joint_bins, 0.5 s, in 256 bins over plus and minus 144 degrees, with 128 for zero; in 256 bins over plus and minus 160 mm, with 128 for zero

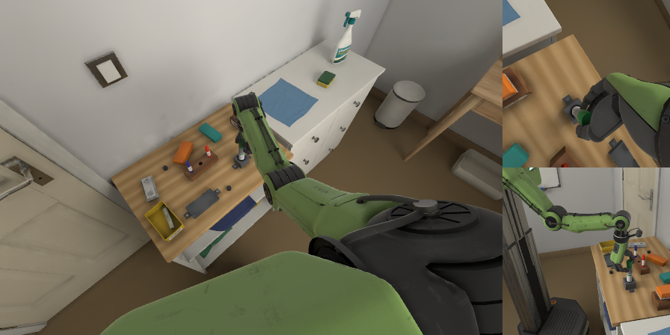R joints 34 0 60 -96 135, 596 -158 126, 39 43 -81, -58 -57 -58, 29, tips 15 25 124, 24 68 125, 6 70 125, -10 43 56. Torso joints 876. Camera 112 -23 814, 47 -17 -87, -34 -94 0

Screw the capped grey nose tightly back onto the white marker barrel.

128 127 128 128 151 39 128 119 130 129 132 129 128 135 130 128 128 128 128
